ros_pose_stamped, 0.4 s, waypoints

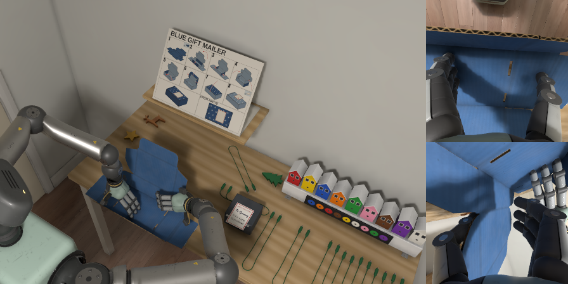R 590 -84 859, 18 85 -50, -91 34 24, 57, tips 0 -39 145, 23 36 146, 0 36 146, -23 36 146. L 485 83 797, -1 -1 -100, -2 100 -1, 126, tips 0 77 144, 23 -74 146, 0 -74 146, -23 -74 146. Base. Camera -123 -682 2243, 57 32 -75, 52 -85 3
right_pose: {position: {x: 0.5897, y: -0.0842, z: 0.8590}, orientation: {x: -0.444, y: 0.743, z: 0.367, w: 0.341}}
right_gripper: {position: 0.0571}
right_thumb: {thumb_x: 0.0000, thumb_y: -0.0390, thumb_z: 0.1449}
right_index: {index_x: 0.0230, index_y: 0.0357, index_z: 0.1463}
right_middle: {middle_x: 0.0000, middle_y: 0.0357, middle_z: 0.1461}
right_ring: {ring_x: -0.0230, ring_y: 0.0357, ring_z: 0.1463}
left_pose: {position: {x: 0.4854, y: 0.0825, z: 0.7967}, orientation: {x: 0.008, y: -1.000, z: 0.004, w: 0.007}}
left_gripper: {position: 0.1261}
left_thumb: {thumb_x: 0.0000, thumb_y: 0.0767, thumb_z: 0.1442}
left_index: {index_x: 0.0230, index_y: -0.0738, index_z: 0.1464}
left_middle: {middle_x: 0.0000, middle_y: -0.0744, middle_z: 0.1458}
left_ring: {ring_x: -0.0230, ring_y: -0.0745, ring_z: 0.1464}
base: {forward: 0.0000, left: 0.0000, turn_left: 0.000}

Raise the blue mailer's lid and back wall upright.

right_pose: {position: {x: 0.5658, y: -0.0826, z: 0.8363}, orientation: {x: -0.508, y: 0.713, z: 0.266, w: 0.405}}
right_gripper: {position: 0.0515}
right_thumb: {thumb_x: 0.0000, thumb_y: -0.0334, thumb_z: 0.1449}
right_index: {index_x: 0.0230, index_y: 0.0353, index_z: 0.1463}
right_middle: {middle_x: 0.0000, middle_y: 0.0360, middle_z: 0.1462}
right_ring: {ring_x: -0.0230, ring_y: 0.0358, ring_z: 0.1462}
left_pose: {position: {x: 0.4845, y: 0.0836, z: 0.7844}, orientation: {x: 0.007, y: -1.000, z: -0.002, w: 0.014}}
left_gripper: {position: 0.1184}
left_thumb: {thumb_x: 0.0000, thumb_y: 0.0727, thumb_z: 0.1463}
left_index: {index_x: 0.0230, index_y: -0.0738, index_z: 0.1462}
left_middle: {middle_x: 0.0000, middle_y: -0.0735, middle_z: 0.1461}
left_ring: {ring_x: -0.0230, ring_y: -0.0737, ring_z: 0.1464}
